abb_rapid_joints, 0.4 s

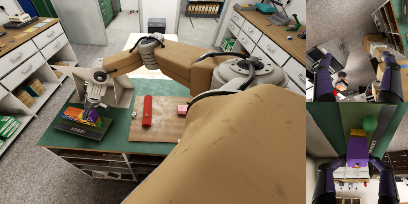R joints 79 30 -101 75 -44 -17 20, 562 -216 122, 46 17 -87, -34 94 0, 42, tips 0 -29 146, 0 30 146. L joints 150 0 146 46 -44 115 -162, 383 426 629, 0 0 -100, 0 -100 0, 126, tips 0 75 146, 0 -74 147. Torso joints 658. Base. Head -56 49. Camera 61 -65 665, 37 -55 -75, -83 -56 0
T_ROB_R: MoveAbsJ [79.1,30.0,-101.0,75.4,-43.6,-17.0,20.4], vmax, fine, tool0;
T_ROB_R: g_MoveTo 41.9;
T_ROB_R: Set_thumb [0.0,-28.9,146.1];
T_ROB_R: Set_index [0.0,29.6,146.3];
T_ROB_L: MoveAbsJ [149.6,0.1,145.7,45.6,-43.8,114.5,-161.6], vmax, fine, tool0;
T_ROB_L: g_MoveTo 126.1;
T_ROB_L: Set_thumb [0.0,74.6,146.0];
T_ROB_L: Set_index [0.0,-74.1,146.5];
Set_torso [658.3];
Set_base [0.0,0.0,0.0];
Set_head [-55.8,48.6];

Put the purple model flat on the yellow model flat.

T_ROB_R: MoveAbsJ [77.8,29.4,-101.4,74.0,-42.0,-17.0,19.4], vmax, fine, tool0;
T_ROB_R: g_MoveTo 27.4;
T_ROB_R: Set_thumb [0.0,-11.2,141.0];
T_ROB_R: Set_index [0.0,3.8,138.3];
T_ROB_L: MoveAbsJ [149.5,0.1,145.7,45.4,-43.8,114.6,-161.5], vmax, fine, tool0;
Set_base [0.2,-0.1,0.0];
